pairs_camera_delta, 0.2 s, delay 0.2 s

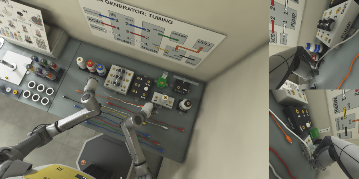R 131 144 1129, 58 34 74, 27 -94 22, 0, tips 17 39 134, 17 61 136, 7 48 68, -11 47 60. L -307 -34 1159, -54 -6 84, -41 89 -20, 0, tips 17 -40 134, 19 -62 136, 7 -49 68, -11 -47 60. Base. Camera 1231, 0 -23 -97

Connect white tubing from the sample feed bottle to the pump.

R: position x=-58 y=-42 z=-2 rotation rx=+6.8 ry=-16.1 rz=+1.0 thumb thumb_x=+1 thumb_y=+11 thumb_z=-3 index index_x=+2 index_y=-13 index_z=-4 middle middle_x=+0 middle_y=+0 middle_z=+0 ring ring_x=+0 ring_y=+0 ring_z=+0 | L: position x=-15 y=-37 z=-15 rotation rx=-5.2 ry=+16.6 rz=-1.1 grip=+1 thumb thumb_x=+3 thumb_y=-25 thumb_z=-10 index index_x=+3 index_y=+27 index_z=-12 middle middle_x=+0 middle_y=+0 middle_z=+0 ring ring_x=+0 ring_y=+0 ring_z=+0 | base forward=+0 left=+0 turn_left=+0.0
